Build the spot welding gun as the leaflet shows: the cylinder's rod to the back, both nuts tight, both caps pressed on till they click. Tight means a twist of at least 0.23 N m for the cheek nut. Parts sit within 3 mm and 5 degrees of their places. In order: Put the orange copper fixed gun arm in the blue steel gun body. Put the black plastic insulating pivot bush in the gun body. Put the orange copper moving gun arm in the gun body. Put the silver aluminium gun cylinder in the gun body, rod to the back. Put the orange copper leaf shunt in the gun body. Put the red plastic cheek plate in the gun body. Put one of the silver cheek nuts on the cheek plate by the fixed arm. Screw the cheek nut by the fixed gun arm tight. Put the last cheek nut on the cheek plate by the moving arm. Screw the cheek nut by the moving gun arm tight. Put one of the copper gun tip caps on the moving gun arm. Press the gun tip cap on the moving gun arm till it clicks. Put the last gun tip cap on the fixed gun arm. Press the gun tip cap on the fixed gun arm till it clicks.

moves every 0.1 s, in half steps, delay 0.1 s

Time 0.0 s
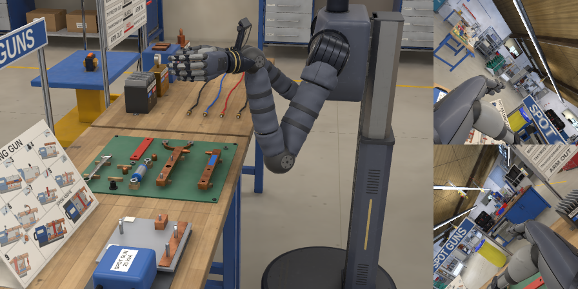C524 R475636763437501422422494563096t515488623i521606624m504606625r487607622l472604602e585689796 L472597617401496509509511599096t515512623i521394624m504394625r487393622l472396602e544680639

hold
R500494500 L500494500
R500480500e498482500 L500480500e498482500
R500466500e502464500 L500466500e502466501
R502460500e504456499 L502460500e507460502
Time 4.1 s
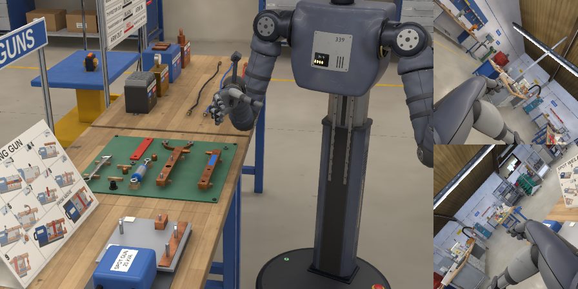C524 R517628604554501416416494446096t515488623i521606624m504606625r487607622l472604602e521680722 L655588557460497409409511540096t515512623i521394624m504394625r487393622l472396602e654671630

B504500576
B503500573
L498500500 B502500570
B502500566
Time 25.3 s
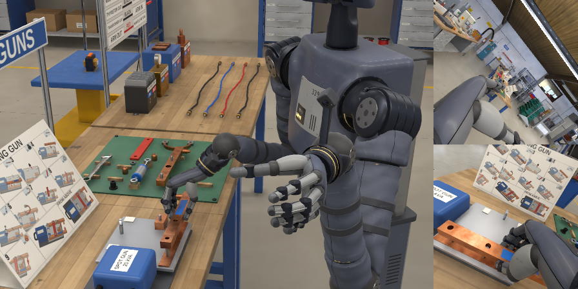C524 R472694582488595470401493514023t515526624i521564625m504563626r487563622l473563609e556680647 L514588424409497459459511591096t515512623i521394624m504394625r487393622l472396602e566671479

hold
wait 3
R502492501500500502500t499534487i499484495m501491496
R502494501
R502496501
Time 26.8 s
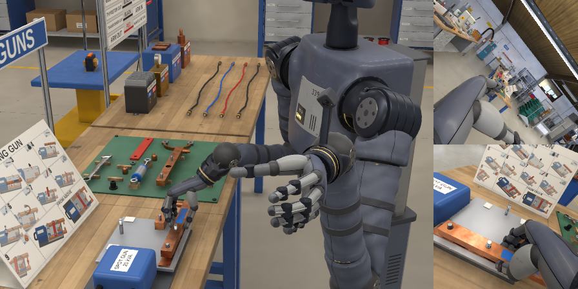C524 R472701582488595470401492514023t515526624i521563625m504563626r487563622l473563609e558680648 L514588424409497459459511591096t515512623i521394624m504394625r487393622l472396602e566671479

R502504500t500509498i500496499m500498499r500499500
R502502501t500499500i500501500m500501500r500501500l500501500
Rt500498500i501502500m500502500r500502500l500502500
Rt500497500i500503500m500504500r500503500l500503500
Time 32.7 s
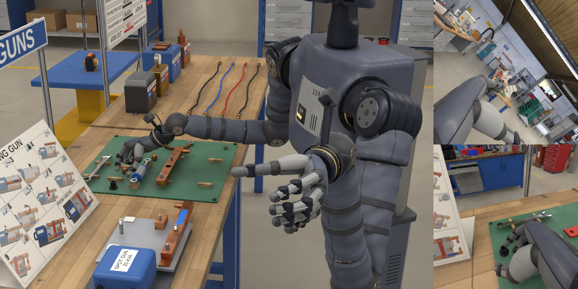C524 R424696653457576451425500566021t515521624i515571625m506544575r490540566l479539560e543670671 L514588425409496459459511591096t515512623i521394624m504394625r487393622l472396602e566671479

R483512525497492503500
R494504510
hold
hold
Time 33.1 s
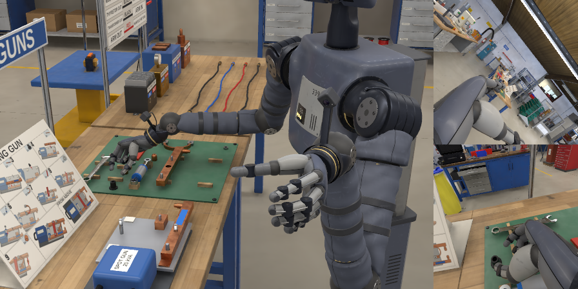C524 R419699660459573445420500560021t515521624i515571625m506544575r490540566l479539560e539665678 L514588425409496459459511591096t515512623i521394624m504394625r487393622l472396602e566671479

hold
hold
R499504496
R497510495
R494518491
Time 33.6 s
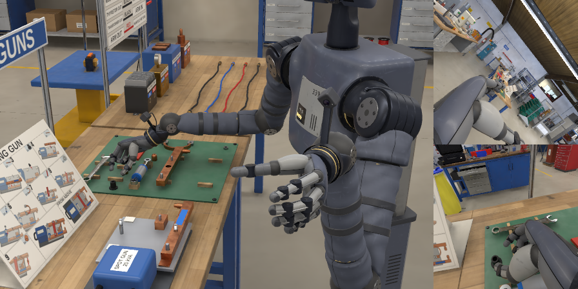C524 R419700659459573446420500561021t515521624i515571625m506544575r490540566l479539560e539665677 L514588424409496459459511591096t515512623i521394624m504394625r487393622l472396602e566671479

R493524487
R490526486
R491526488
R493522489
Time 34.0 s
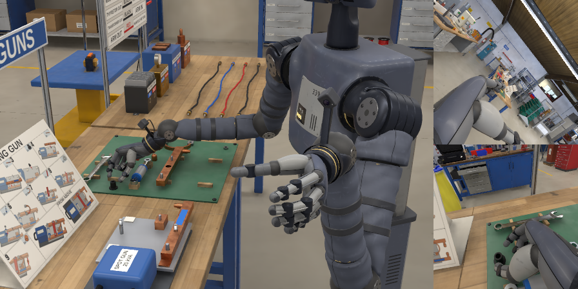C524 R417705657459573446420500561021t515521624i515571625m506544575r490540566l479539560e537667674 L514588424409497459459511591096t515512623i521394624m504394625r487393622l472396602e566671479

R496518491
R494512493
R497508495
R500504498
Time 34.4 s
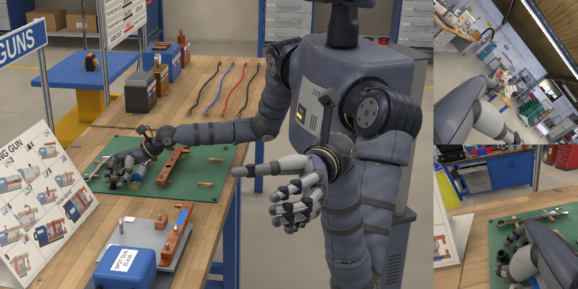C524 R416708655459573446420500561021t515521624i515571625m506544575r490540566l479539560e536669672 L514588424409496459459511591096t515512623i521394624m504394625r487393622l472396602e566671479

hold
Rt500504500i500497500
Rt500505500i500496500
hold
Rt500504500i500496500
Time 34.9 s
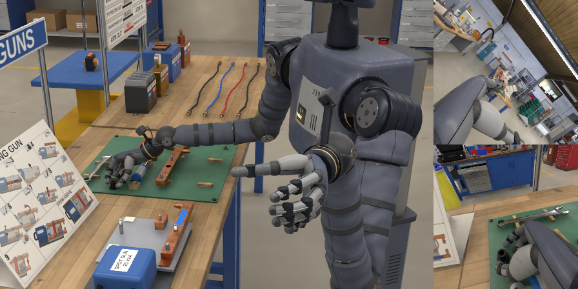C524 R416708655459573446420500561016t515526624i515568625m506544575r490540566l479539560e536669672 L514588424409496459459511591096t515512623i521394624m504394625r487393622l472396602e566671479

Rt500503500i500496500
Rt500503500
Rt500503500i500496500
Rt500504500i500496500
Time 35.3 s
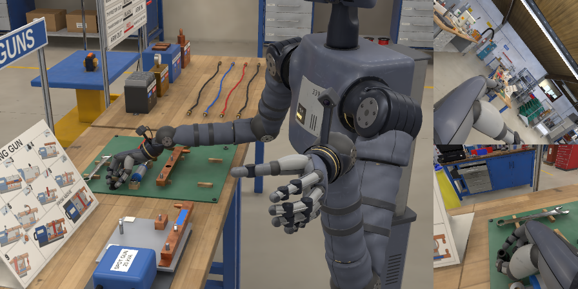C524 R416708655459573446420500561010t515529624i515564625m506544575r490540566l479539560e536669672 L514588424409496459459511591096t515512623i521394624m504394625r487393622l472396602e566671479

Ri500496500
Rt500504500i500496500
Rt500501500i500499500
Rt500504499i500495499m500500498r500500499l500500499
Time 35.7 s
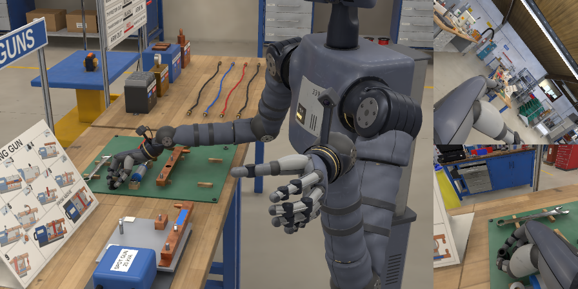C524 R416708655459573446420500561007t515531625i515562626m506544575r490540566l479539560e536669672 L514588424409496459459511591096t515512623i521394624m504394625r487393622l472396602e566671479

Rt500509497i501491497m500500497r500500497l500500497
Rt501509497l501500497
Rt501510497i502490497m500500497r500500497
Rm500500497r500500497l501501498
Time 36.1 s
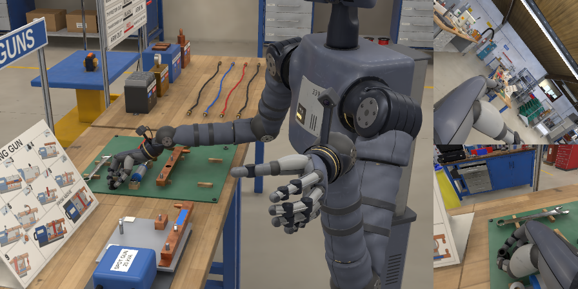C524 R416708655459573446420500561005t515532624i516560625m506544572r490540563l479539557e536669672 L514588424409496459459511591096t515512623i521394624m504394625r487393622l472396602e566671479

Rm500500497l500500498
Rm500500497r500500497l500500498
Rm500500497r500500497l500500498
R500498500
R500496500m500500497r500501497l500501498
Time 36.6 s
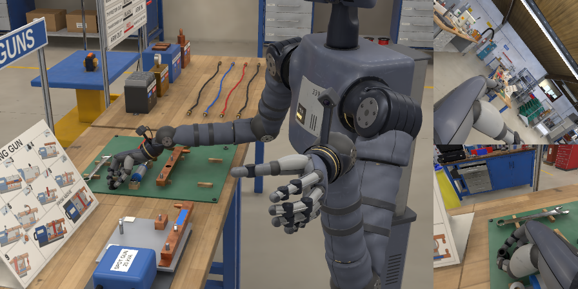C524 R416708655459573446420500561005t515532624i516560625m507544567r491540559l479540554e536669672 L514588424409496459459511591096t515512623i521394624m504394625r487393622l472396602e566671479

R500490500
R500484500
R500474500m500501497r499501499l500501499
R500468500
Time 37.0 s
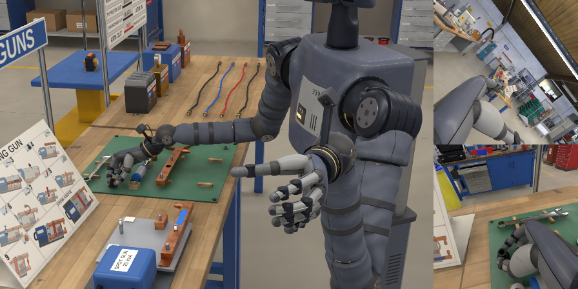C524 R416706655459573446420500561005t515532624i516560625m507544565r491541557l479541552e536668672 L514588424409496459459511591096t515512623i521394624m504394625r487393622l472396602e566671479

R500466500
R500466500t502510498r500502499l500501499e497490515
R500474500
R500484500
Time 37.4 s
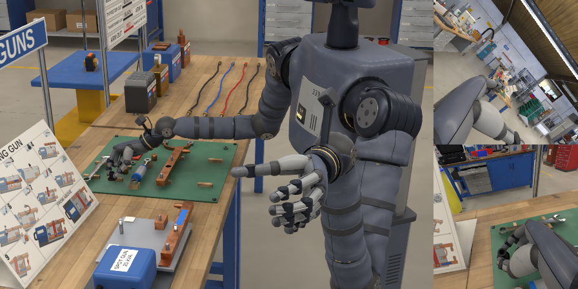C524 R416699655459573446421500561006t515532624i516560625m507545563r490542556l478542551e536667674 L514588424409496459459511591096t515512623i521394624m504394625r487393622l472396602e566671479

R500492500
hold
hold
R502486491500502500500
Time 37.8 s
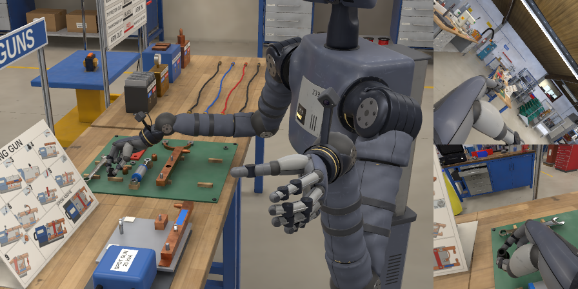C524 R416697655459573446420500561006t516533624i516560625m507545563r490543556l478542551e536666675 L514588424409496459459511591096t515512623i521394624m504394625r487393622l472396602e566671479

R506468480500506500500
R510444465500512500500
R513426450500516502500
R517416440502520501500
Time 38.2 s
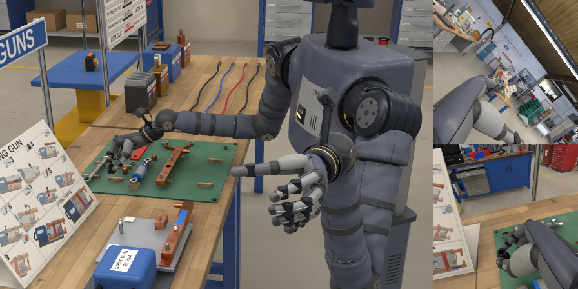C524 R417691651456573448423500564006t516533624i516560625m507545563r490543556l478542551e536669672 L514588425409496459459511591096t515512623i521394624m504394625r487393622l472396602e566671479

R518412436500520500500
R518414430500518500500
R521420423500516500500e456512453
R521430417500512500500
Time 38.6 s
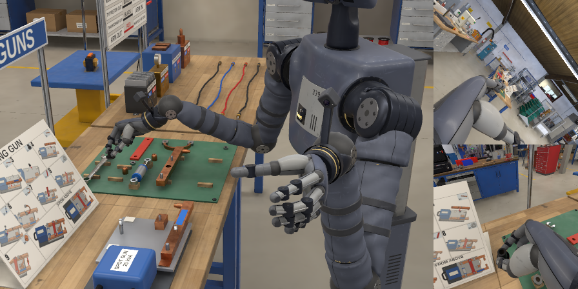C524 R420672638449573455433499575006t516533624i516560625m507545563r490543556l478542551e531675661 L514588424409496459459511591096t515512623i521394624m504394625r487393622l472396602e566671479

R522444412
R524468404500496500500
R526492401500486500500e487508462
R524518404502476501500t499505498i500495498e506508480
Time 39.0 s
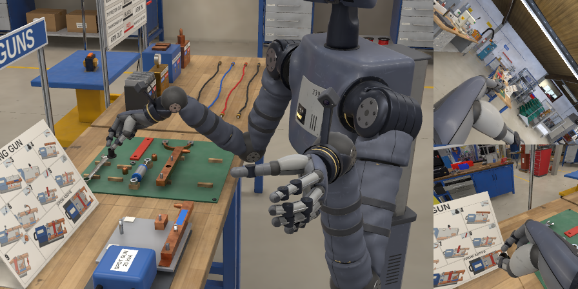C524 R425660619446573457437499578000t517538623i517555624m507545562r490543556l478542551e523677650 L514588424409497459459511591096t515512623i521394624m504394625r487393622l472396602e566671479

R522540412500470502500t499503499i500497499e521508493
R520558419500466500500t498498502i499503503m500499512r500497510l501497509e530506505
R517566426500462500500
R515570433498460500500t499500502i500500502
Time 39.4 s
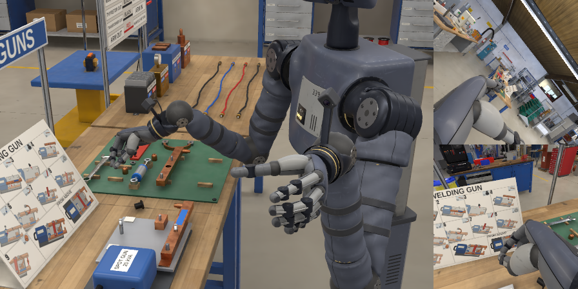C524 R430670597457573447420498561000t515539623i516554625m507543568r490541560l479540555e528678648 L514588424409496459459511591096t515512623i521394624m504394625r487393622l472396602e566671479

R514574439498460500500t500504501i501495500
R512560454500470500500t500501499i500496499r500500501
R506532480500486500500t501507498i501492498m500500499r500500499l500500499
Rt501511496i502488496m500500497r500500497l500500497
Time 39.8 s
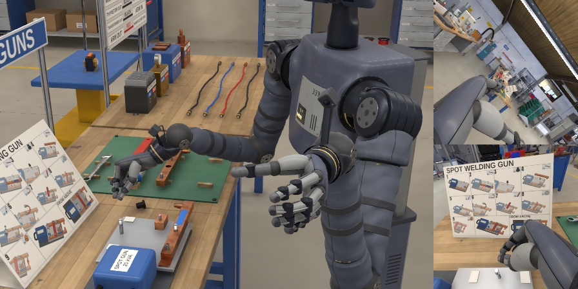C524 R433682585471573438409498541000t515540625i517553626m507544574r490540566l479539560e530678651 L514588424409496459459511591096t515512623i521394624m504394625r487393622l472396602e566671479

Rt501506499i501494499l501500497
R500500500m500500497
R501500504502502500500t500502499i500498499r500500499
R503500512503508497500t500493500i499511502m500500501r500500501l500500501
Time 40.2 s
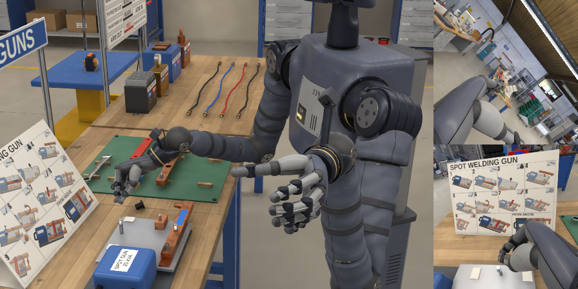C524 R434683585472573438408498539000t515540625i517551625m507544571r490540563l479539557e531678651 L514588424409496459459511591096t515512623i521394624m504394625r487393622l472396602e566671479

R506498525507516496500t500484500i498519501m500500503r500500502l500500502
R511498538511522493500t500483499i498522500m499500504
R512498549512526491500r500500502l500500502
R513502553514530490500r500500502
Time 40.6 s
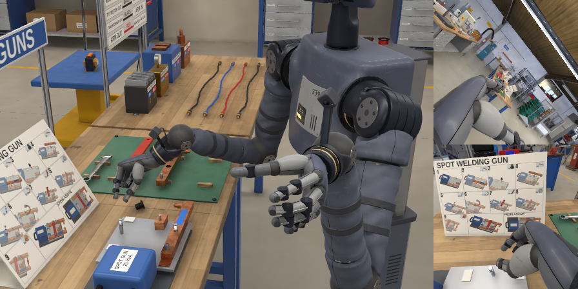C524 R435683590468577445413498549012t515527625i515565627m507544573r490540564l479539558e532679650 L514588424409497459459511591096t515512623i521394624m504394625r487393622l472396602e566671479

R513506553516532488500t500498500
R511510555516532488500
R509514555513532487500e497502488
R511522555513532485500e498502490
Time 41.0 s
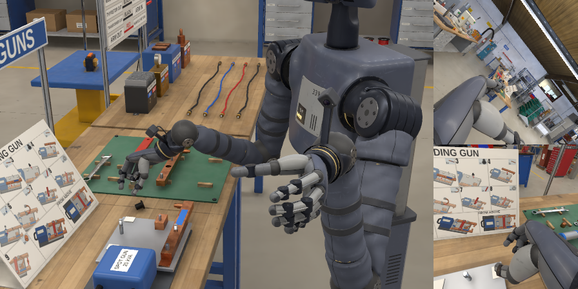C524 R437685602463584461426499567022t515521624i515572625m506544575r490540566l479539560e534680646 L514588424409496459459511591096t515512623i521394624m504394625r487393622l472396602e566671479

R511528555513532485500e497502488
R511534553511532485500e499504488
R508540551509532486500e499504488
R508544550509530486500e500502490
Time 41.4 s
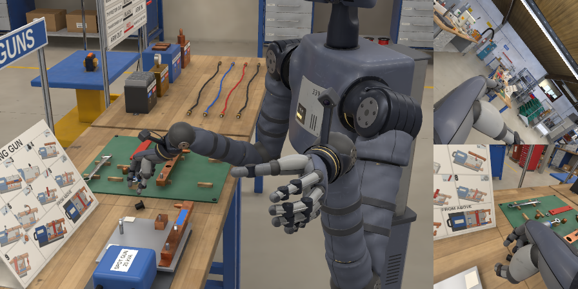C524 R440691615466591477444500583022t515521624i515573625m506544575r490540566l479539560e534681644 L514588424409496459459511591096t515512623i521394624m504394625r487393622l472396602e566671479

R508538541507524488500
R505530528504516491500
R504518516503510495500
R501506506501504498500
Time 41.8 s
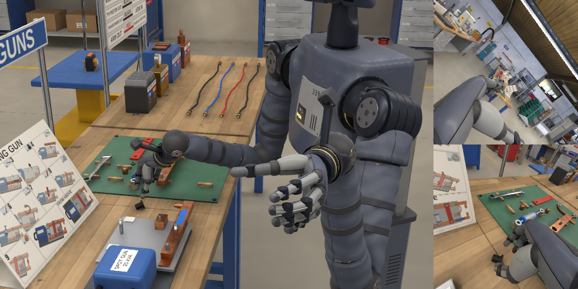C524 R442699624471595487460500591022t515521624i515573625m506544575r490540566l479539560e534681642 L514588424409496459459511591096t515512623i521394624m504394625r487393622l472396602e566671479

hold
hold
R498504499
R498512499
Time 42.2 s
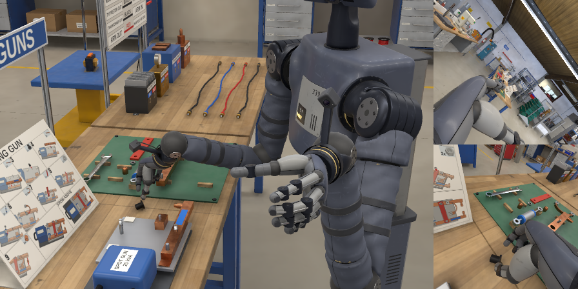C524 R442700625472595488461500592022t515521624i515573625m506544575r490540566l479539560e534681642 L514588424409496459459511591096t515512623i521394624m504394625r487393622l472396602e566671479

R496520499
R493526498500498500500
R493530498
R493530498
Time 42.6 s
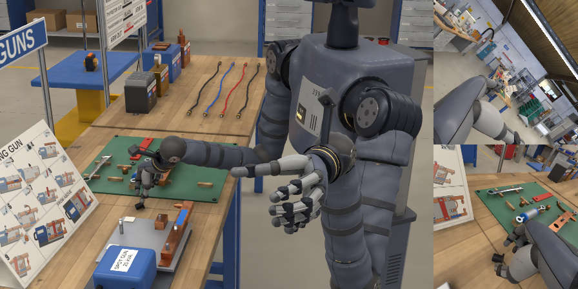C524 R441704624472595488461500592022t515521624i515573625m506544575r490540566l479539560e534681641 L514588424409496459459511591096t515512623i521394624m504394625r487393622l472396602e566671479

R496524499
R498520499
R498514499
R498510499
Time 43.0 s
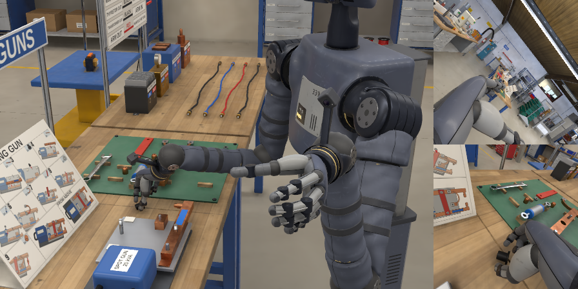C524 R440709624472595488460500592022t515521624i515573625m506544575r490540566l479539560e535682641 L514588424409497459459511591096t515512623i521394624m504394625r487393622l472396602e566671479

hold
hold
Rt500505500i500497500
Ri500496500
Rt500505500i500496500
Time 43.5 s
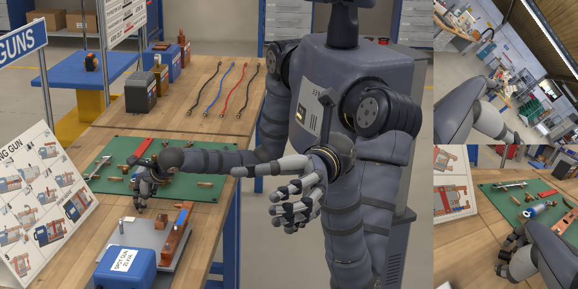C524 R439711624472595488460500592021t515522624i515572625m506544575r490540566l479539560e535682640 L514588424409496459459511591096t515512623i521394624m504394625r487393622l472396602e566671479

Rt500504500i499496500
Rt500504500i499496500
Rt500504500i500495500
Rt500504500i500495500
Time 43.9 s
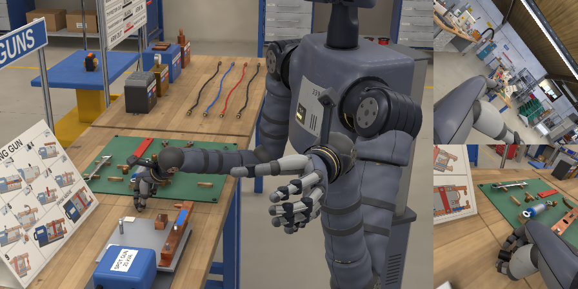C524 R439711624472595488460500592012t515529624i515567626m506544574r490540566l479539560e535682640 L514588424409496459459511591096t515512623i521394624m504394625r487393622l472396602e566671479

Rt500504500i501495500
Rt500504500i501495500
Rt500504500i501494500
Rt500502499i500496499
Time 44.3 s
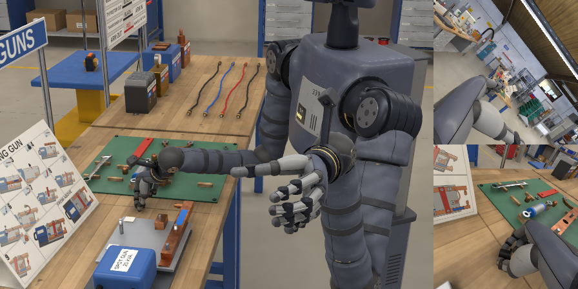C524 R439711624472595488460500592007t515532624i516563626m506544574r490540566l479539560e535682640 L514588424409496459459511591096t515512623i521394624m504394625r487393622l472396602e566671479

Rt501506498i501493497m500500498r500500498l500500498
Rt501510496i501490496m501500497r500500497
Ri501491497l501500497
Rt501511497m500500497r500500497
